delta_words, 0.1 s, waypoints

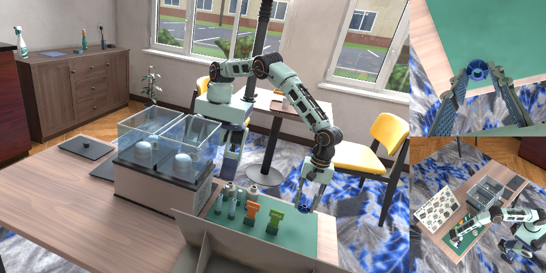R 445 615 778, 0 100 0, -93 0 37, 40. Base. Camera 691, 5 44 90, 99 -11 0

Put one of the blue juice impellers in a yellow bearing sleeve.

R left 57 up 55 away 8 tipaway 0 close 39 B500500500
